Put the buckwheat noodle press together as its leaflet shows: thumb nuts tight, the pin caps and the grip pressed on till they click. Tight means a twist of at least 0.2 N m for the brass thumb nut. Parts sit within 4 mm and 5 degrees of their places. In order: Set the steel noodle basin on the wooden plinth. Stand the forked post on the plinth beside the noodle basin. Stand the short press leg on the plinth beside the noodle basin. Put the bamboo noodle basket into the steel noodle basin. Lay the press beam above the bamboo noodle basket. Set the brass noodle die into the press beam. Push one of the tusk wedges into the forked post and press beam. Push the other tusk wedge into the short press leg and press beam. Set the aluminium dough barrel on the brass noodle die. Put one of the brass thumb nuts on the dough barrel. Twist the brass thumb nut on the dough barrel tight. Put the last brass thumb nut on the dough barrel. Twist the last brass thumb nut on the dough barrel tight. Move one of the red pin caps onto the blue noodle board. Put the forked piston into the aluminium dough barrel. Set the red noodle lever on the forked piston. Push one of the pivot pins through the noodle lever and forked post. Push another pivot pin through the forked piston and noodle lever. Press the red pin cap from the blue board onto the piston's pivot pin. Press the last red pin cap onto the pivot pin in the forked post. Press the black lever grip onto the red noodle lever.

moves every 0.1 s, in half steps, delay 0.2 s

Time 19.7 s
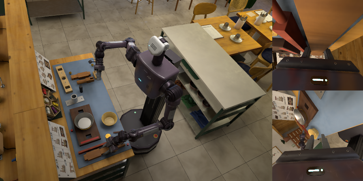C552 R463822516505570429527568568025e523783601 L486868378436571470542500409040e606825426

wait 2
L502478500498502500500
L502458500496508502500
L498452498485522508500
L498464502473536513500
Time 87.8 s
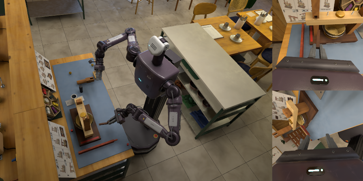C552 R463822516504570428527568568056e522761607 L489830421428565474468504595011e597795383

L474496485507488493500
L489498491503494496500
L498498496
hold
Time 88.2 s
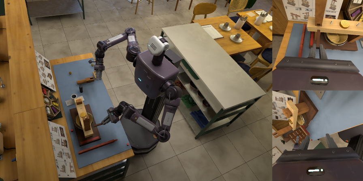C552 R463822516505570428527568568056e522761607 L481828418436571471459500591011e588808396

hold
L498496496500500502507
L491494493500502502500
L489494491
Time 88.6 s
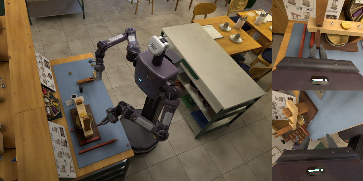C552 R463822516504570428527568568056e522761607 L481828418436571471458500591011e588807395

L489496491
L483498492
L476498489500500500507
L470498486
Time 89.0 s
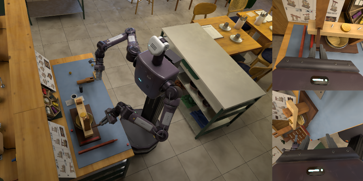C552 R463822516505570428527568568056e522761607 L478828416435571471459500591011e586806394

L466498482
L464498482
L464496482
L468498484
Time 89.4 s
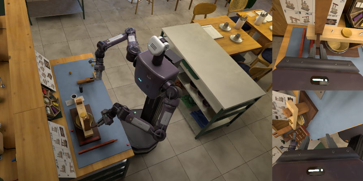C552 R463822516505570428527568568056e522761607 L470828412436571471459500591011e580803393

L476498487
L489496493500500502507
L498496498
hold
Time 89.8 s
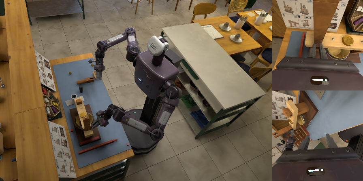C552 R463822516505570428527568568056e523761607 L463828409435571471459500591011e577801392

hold
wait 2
L502496500498500500512
hold
hold
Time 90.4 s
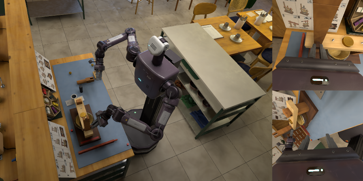C552 R463822516505570428527568568056e523761607 L463828409435571471459499591018e576800393

hold
L512488502
L526470511
L536454516502502502500
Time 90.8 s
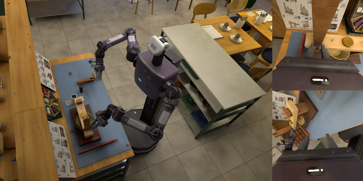C552 R463822516505570428527568568056e523761607 L463827409435571471459500591023e577801393

L540446517500504504500e498534534
L542440517500510514500
L540434517499522528500
L547418520498532532500
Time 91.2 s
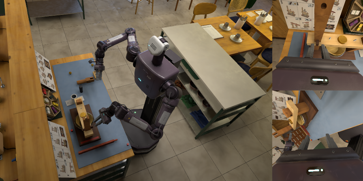C552 R463822516505570428527568568056e523761607 L470817413432568473462498592023e580806396

L559402523497538527500
L559402523496534513500e535448455
L553416518496520497500e480424450
L548426512495508489500e448408452
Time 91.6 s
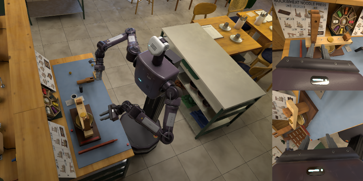C552 R463822516504570428527568568056e522761607 L482798417416553491486495599023e596796384

L541442507496498486500e456382451
L532458502499492488500e478358454
L528466499499488488500e489350463
L528468499499488490500e496360480
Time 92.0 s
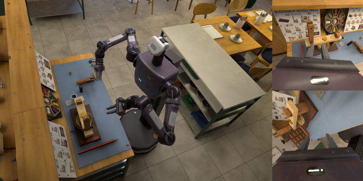C552 R462822516505570428527568568056e522761607 L491784420419558492490499599023e589771373

L526468501499488490500e498372496
L526468501501488490500e501384508
L526464501503484490500e504380520
L530460500503478490500e506372532
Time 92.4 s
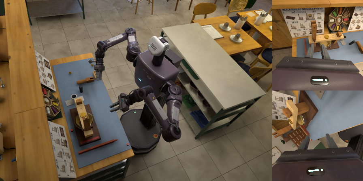C552 R463822516505570428527568568056e522761607 L496777420425564485480500598023e588742372

L532458500503474492500e507382539
L526466501503478494500e509412537
L518476500503484496500e508444529
L510488497502492498500e504474514
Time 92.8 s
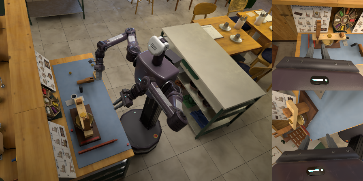C552 R463822516505570428527568568056e522761607 L502769420433569474464500593023e590718379

hold
L504500500
hold
L503504506500504498500
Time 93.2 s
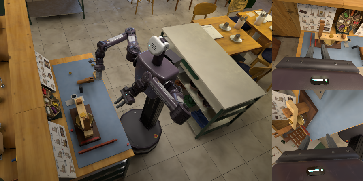C552 R463822516505570428527568568056e522761607 L503767420435571472459499591023e591715381

L500518518499512492500e497494504
L496538535500522486508e493486511
L492560553500536480500e485488510
L490578570501546478500e466506502
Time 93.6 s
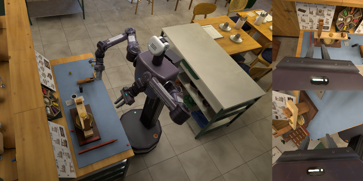C552 R463822516504570428527568568056e522761607 L503770423437573475465502594023e590713382

L488588580503554477500e444538491
L486594584504558479500e436556486
L486596586506558485500e437560492
L489594588509558489500e439560495
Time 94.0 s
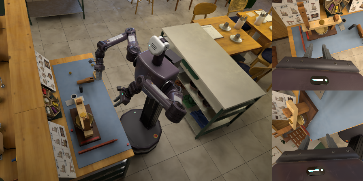C552 R463822516504570428527568568056e522761607 L500788439446584498502504600031e579719382

L489592588509556493500e441564497
L489592588512554499500e442568505
L486592586512552502500
L484590585513550506500
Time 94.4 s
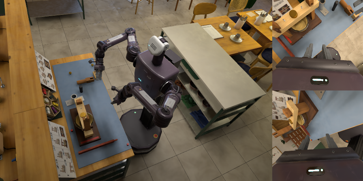C552 R463822516504570428527568568056e522761607 L496810458457587524543496590031e565732382

L484592587513548510500
L486590584514544514500
L486588582514540516500
L487584578514536516500
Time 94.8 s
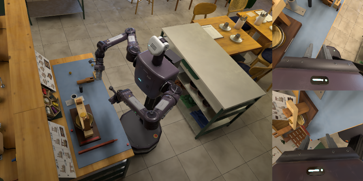C552 R463822516504570429527568568056e522761607 L492830477467582546574492567031e553749387

L488572568512530517500
L490558554508522515500
L493540537505514511500e479532529
L497524523505510507500
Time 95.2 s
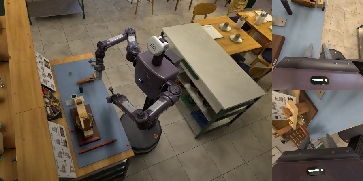C552 R463822516505570428527568568056e523761607 L489848493472574561589497545031e546764395

L499510510
L502502502500500502500
hold
hold
